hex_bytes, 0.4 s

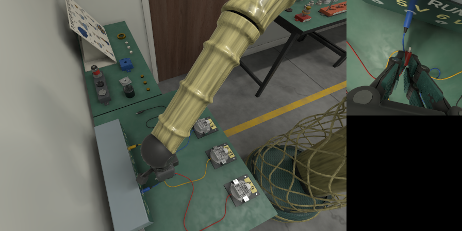R -42 633 161, 1 100 0, -38 1 93, 10. Camera 720, -1 84 55, 100 2 0

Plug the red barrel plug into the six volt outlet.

9DF9F29247F18127CCFFF
